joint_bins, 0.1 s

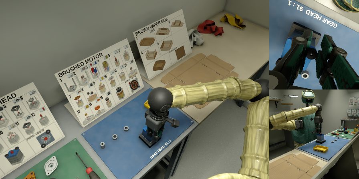R joints 106 48 102 131 -66 -101 -120, 491 -120 111, 1 0 -100, -45 90 -1, 18. Torso joints 448. Camera 113 147 890, 61 -28 -74, -40 -92 1

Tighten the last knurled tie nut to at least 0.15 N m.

128 128 128 128 128 128 128 22 128
